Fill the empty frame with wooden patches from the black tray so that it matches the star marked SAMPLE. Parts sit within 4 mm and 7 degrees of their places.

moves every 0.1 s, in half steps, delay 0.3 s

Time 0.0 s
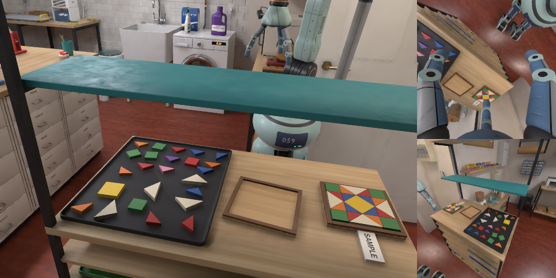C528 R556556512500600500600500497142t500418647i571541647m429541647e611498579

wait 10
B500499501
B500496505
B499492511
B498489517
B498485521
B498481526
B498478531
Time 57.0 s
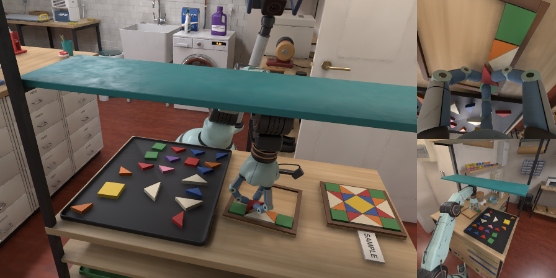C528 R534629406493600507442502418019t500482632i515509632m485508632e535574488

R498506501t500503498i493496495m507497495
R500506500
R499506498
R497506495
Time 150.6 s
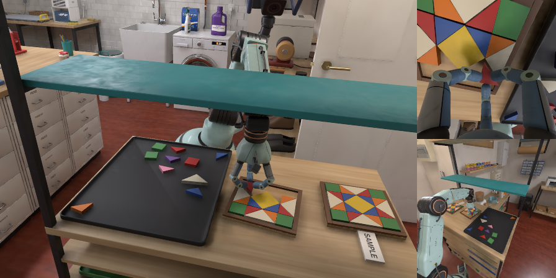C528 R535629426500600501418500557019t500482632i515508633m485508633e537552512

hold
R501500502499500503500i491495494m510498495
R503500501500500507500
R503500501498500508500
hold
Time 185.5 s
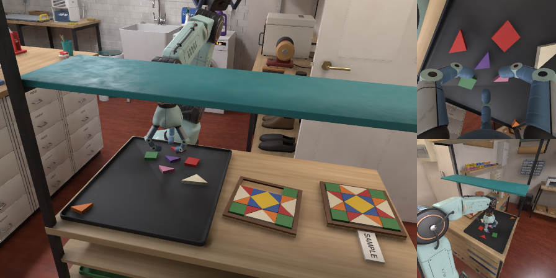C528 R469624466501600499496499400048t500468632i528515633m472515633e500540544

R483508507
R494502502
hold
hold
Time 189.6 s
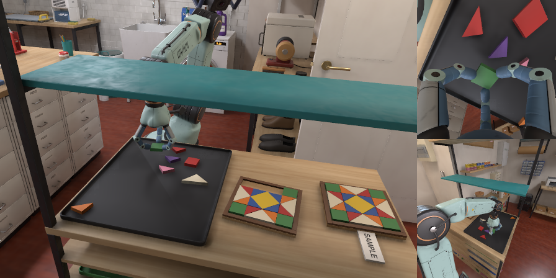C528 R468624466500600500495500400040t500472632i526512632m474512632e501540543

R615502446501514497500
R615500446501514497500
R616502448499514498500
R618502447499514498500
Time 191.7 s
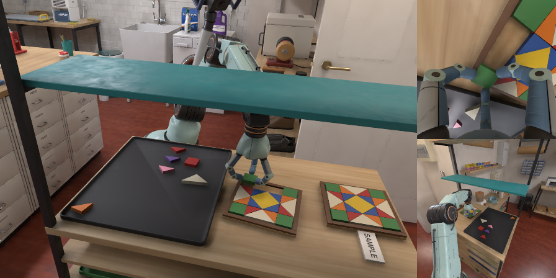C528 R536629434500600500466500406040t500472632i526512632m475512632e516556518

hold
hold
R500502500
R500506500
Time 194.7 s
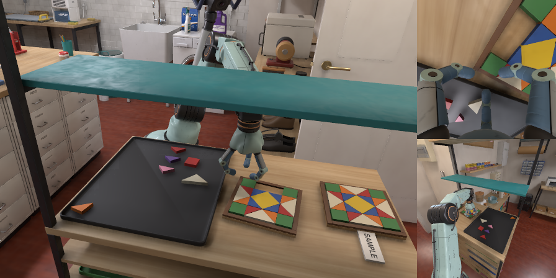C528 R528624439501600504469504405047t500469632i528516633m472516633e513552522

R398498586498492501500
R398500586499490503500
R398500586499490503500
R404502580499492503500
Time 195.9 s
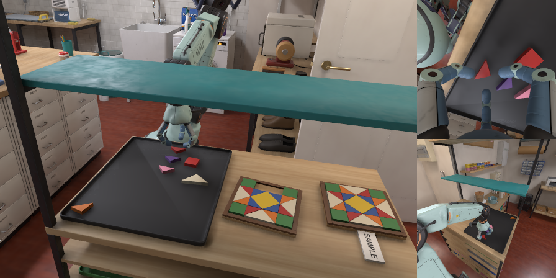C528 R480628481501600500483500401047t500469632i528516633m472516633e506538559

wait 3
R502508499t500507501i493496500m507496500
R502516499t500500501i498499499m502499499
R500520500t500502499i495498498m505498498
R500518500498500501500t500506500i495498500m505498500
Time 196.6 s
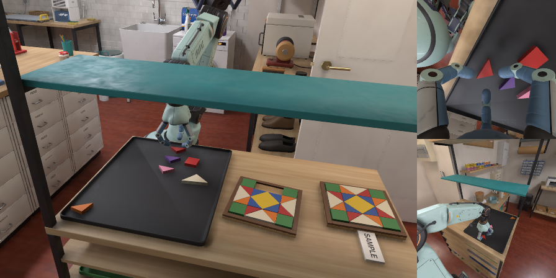C528 R479628481500600500483500401047t500469632i528516633m472515633e506538559

R502512499t500506500i496498501m504498501
R502510499i497498501m503498501
R500508500t500499499i499499499m501499499
R500506500t500502499i496497498m504498498
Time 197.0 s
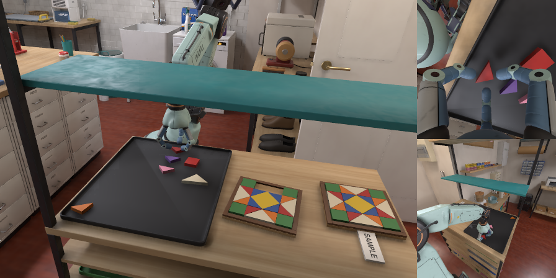C528 R479632481500600500483500401034t500475633i522513632m478513632e506538558

R500504500t500499499i499499499m502499499
Rt500502499i496498498m504498498
Rt500500501i500500501m500500501
Rt500503500i497499499m502499499
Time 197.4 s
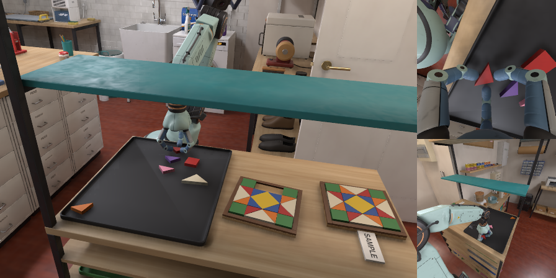C528 R479634481500600500483500401028t500477632i518511632m482511632e506538557

Rt500500501i500500501m500500501
Rt500504500i497498501m503498501
Rt500504501
Rt500505501i497498501m503498501
Rt500504500i496498500m504498500
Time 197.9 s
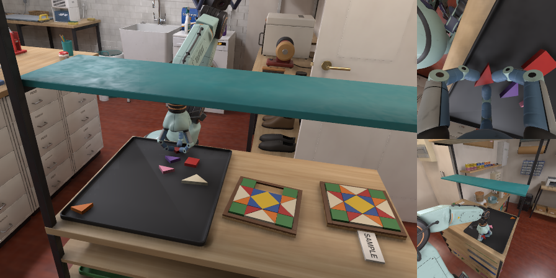C528 R479634481500600500483500401023t500479632i516509632m484510632e506538557

Rt500500499i498499499m502499499
Rt500502497i496497496m504497496
Rt500504496i493496494m507496494
R500500500t500505497
R500492500
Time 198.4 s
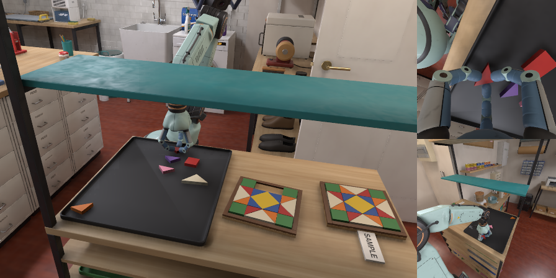C528 R479634481500600500483500401019t500482633i515508633m485509633e506538557

R500482500
R500476500
R503472498i494495496m506495496
R515464490500496500500
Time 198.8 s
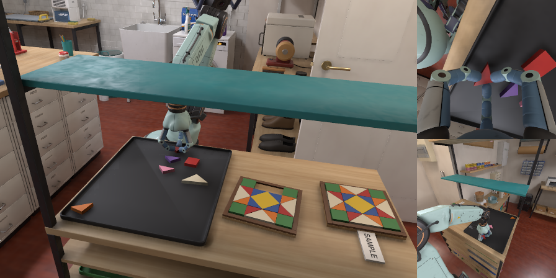C528 R479633481500600500483500401018t500481632i514509632m486509632e506538558

R530462480502492499500
R549474465502488499500
R564490451500486500500
R580500440500482500500
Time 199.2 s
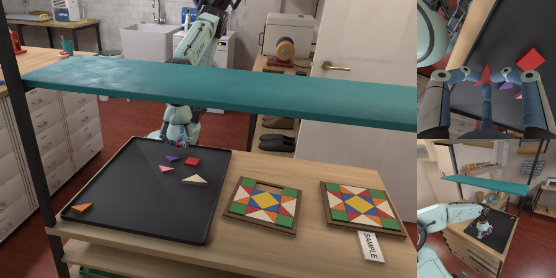C528 R482626480500600500485500401018t500481632i514509632m486509632e506538559

R593500434500478500500
R597500429499478498500
R599502428499478498500
R597502429499478498500
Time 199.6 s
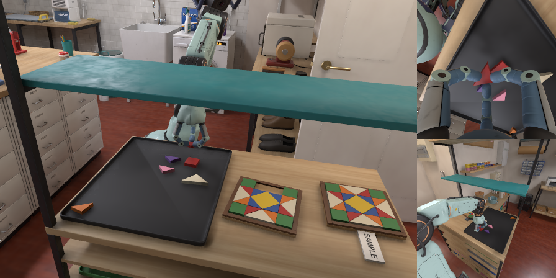C528 R497623468499600501497501400018t500481633i514509632m486509632e507540550

R599502428499476498500
R599500428499476498500
R599500428499478498500
R597502429498478497500
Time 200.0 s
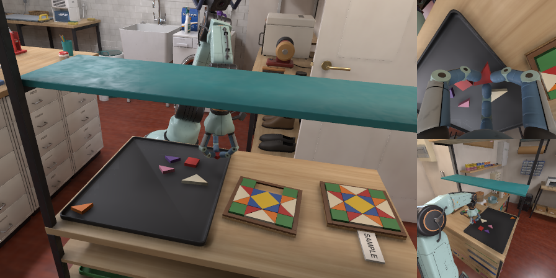C528 R518623453499600501514501401018t500481633i514509632m486509632e511545535

R595504430499478496500i495494496m505495496
R587512436501480497500
R572522446499482498500
R555524459499486498500
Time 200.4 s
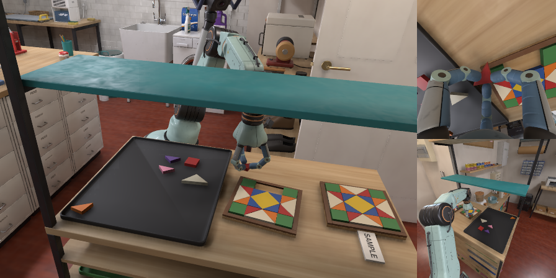C528 R539623437499600500531501405018t500481633i514509632m486508632e517556518

R538520470499492498500
R521512481499496498500
R511506491
R503502498499498498500
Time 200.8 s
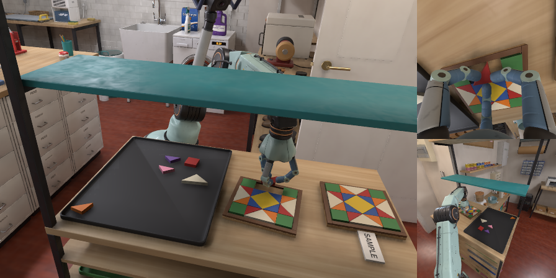C528 R553628427499600501541501409018t500481633i514508632m486508632e523569506

hold
R500500500
hold
hold
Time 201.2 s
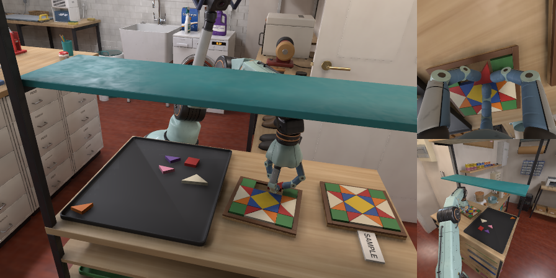C528 R555629425500600500543500410018t500481633i514508632m486508632e523570505

R502500499499502503500
R501502497502504506500
R502502496502504506500i496495497m504495497
hold
R500502500
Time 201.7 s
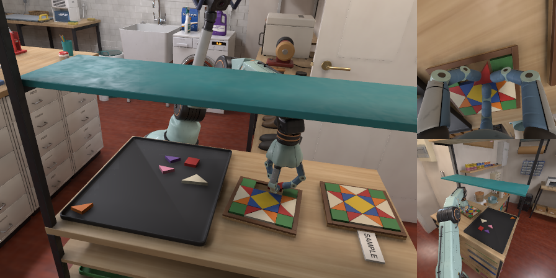C528 R555629424498600501542501409018t500481633i514508632m486508632e524572504

R498508501
R500510500
R502506496
R504504495
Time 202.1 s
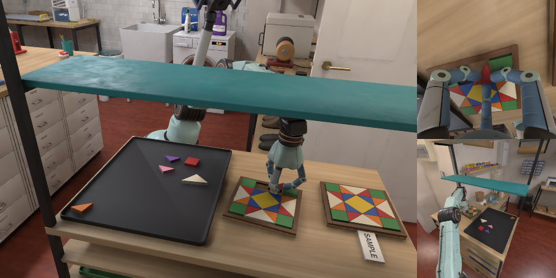C528 R555630424497600501541502409018t500481633i514508632m486508632e524573504

R502504496
R499506498
hold
R500500500
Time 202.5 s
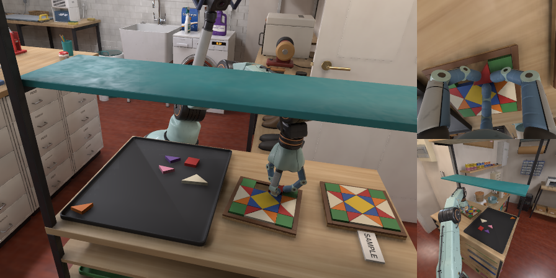C528 R556631423497600501541502409018t500481633i514508632m486508632e524574503

hold
hold
Rt500504497i498496498m502496498
Rt500501500i499499500m501499500
Rt500498500i501501500m499501500
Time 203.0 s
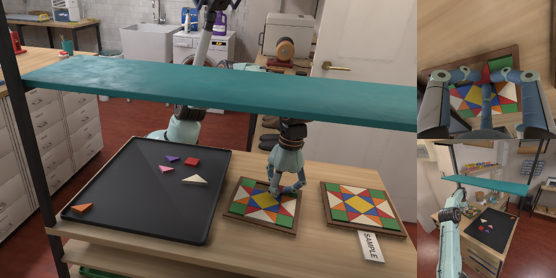C528 R556631423497600501541502409018t500481633i514508632m486508632e524574503

Rt500496500i503502500m497502500
Rt500494500i506504500m494504500
Rt500497500
hold
hold
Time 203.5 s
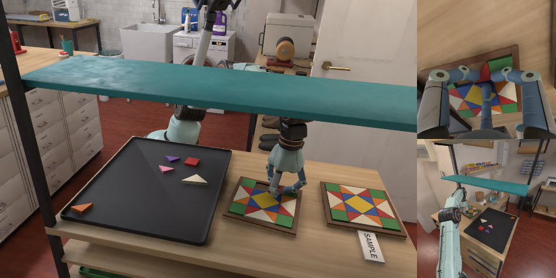C528 R556631423497600501541502409025t500477633i516510632m484510632e524574503

R500498500
R500490500i501500500
R494482499t500501500
R476480496
R455482494
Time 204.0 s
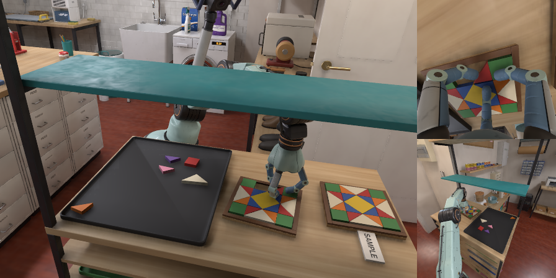C528 R556631423497600501541502409031t500476633i520512632m480512632e524574503

R433488489500498500500
R411496484
R389498480501496502500
R376500478501496502500
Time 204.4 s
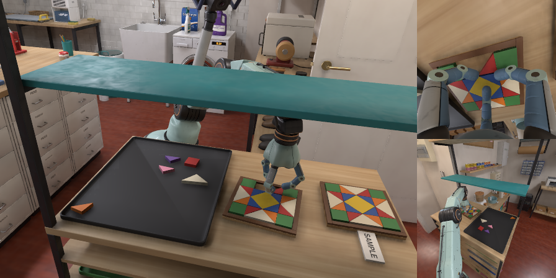C528 R549627422497600501541502409031t500477633i520512632m480512632e520570503

R372504476500496500500
R370506477498496501500
R368508477499496503500
R369504476
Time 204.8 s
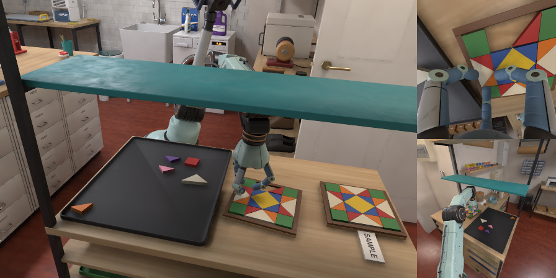C528 R524627418497600501543503410031t500477633i520512632m480512632e510566503

R372502476501496502500
R370502477
R370500477498496501500
R370498477498496501500
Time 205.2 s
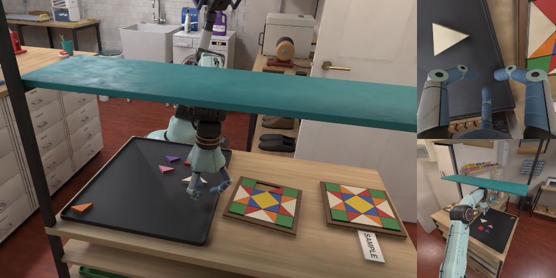C528 R496628414496600501546503411031t500477633i520512632m480512632e498567499

R370498477
R373498478499496503500
R378498477
R385500477498496501500
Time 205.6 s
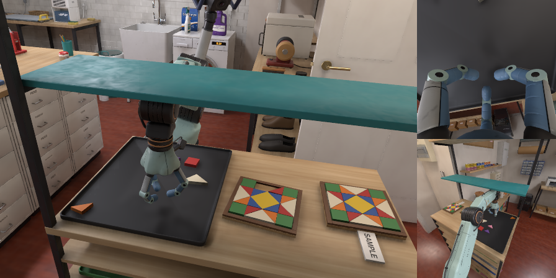C528 R468628409496600501548503413031t500477633i520512632m480512632e483573493

R397502481492496503500
R407502486487498506500
R427500491487498506500
R446504490489498505500
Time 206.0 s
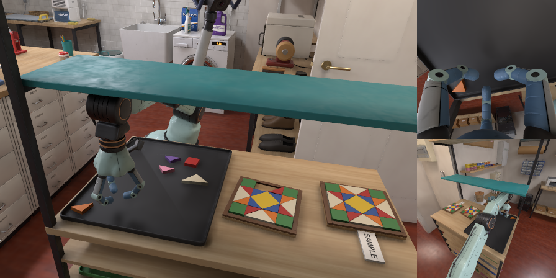C528 R442628405496600500551502414031t500477633i520512632m480512632e466587486

R468506492
R488502496
R496502498498500501500
hold
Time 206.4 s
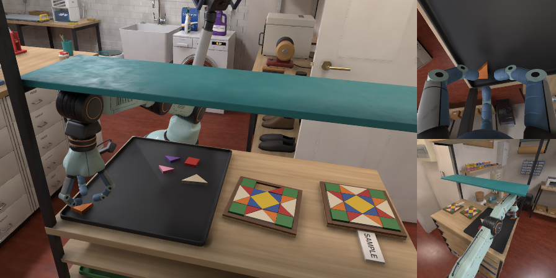C528 R427628403492599492552497415031t500477633i520512632m480512632e461588487

R500498500
hold
hold
hold
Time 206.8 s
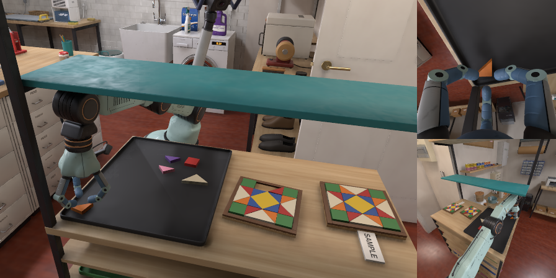C528 R426628403492599491552496415031t500477633i520512632m480512632e461588487

R502512499502500499500
R502524496504498499500
R499526496504498499500
R499520498
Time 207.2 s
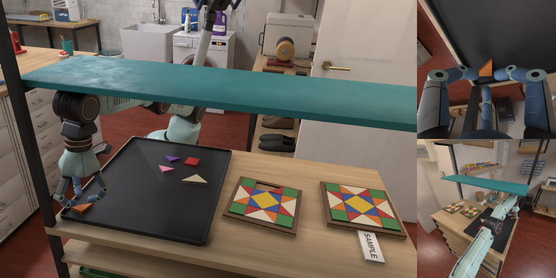C528 R426628403492599491552496415031t500477633i520512632m480512632e461588487

R501514502
R503506501
hold
R499502498
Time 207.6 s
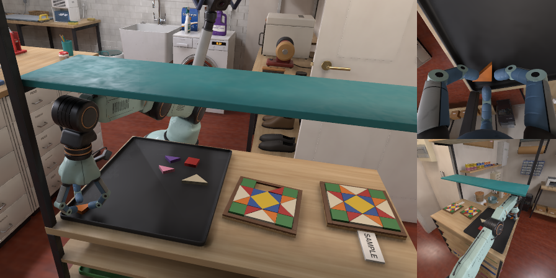C528 R426633402492599493553498415031t500477633i520512632m480512632e461590486

hold
R500500500
hold
Rt500505500i496498500m504497500
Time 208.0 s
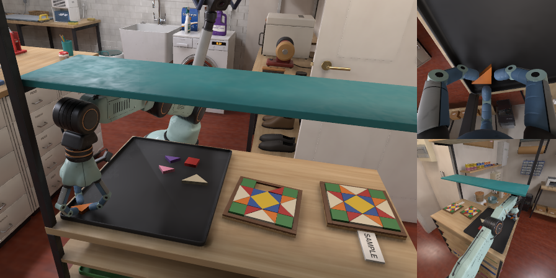C528 R426634402492599493553498415031t500477633i520512632m480512632e461590486

hold
Rt500505500i496498500
Rt500504500i496498500m504498500
Rt500504500i496498500m504498500
